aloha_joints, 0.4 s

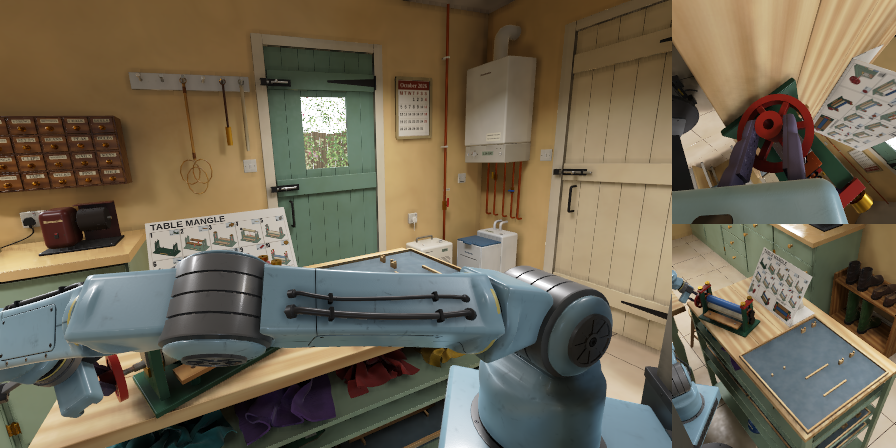R joints -42 74 -49 46 -19 82 117, 733 199 942, 25 -62 -74, 81 -29 51, 27. Torso joints 552. Base. Camera 144 460 1291, 41 -89 -21, -91 -41 -6
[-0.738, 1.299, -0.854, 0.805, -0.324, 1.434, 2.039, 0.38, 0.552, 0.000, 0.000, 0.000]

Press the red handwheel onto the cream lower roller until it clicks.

[-0.749, 1.277, -0.853, 0.871, -0.313, 1.383, 2.050, 0.01, 0.552, 0.000, 0.000, 0.000]
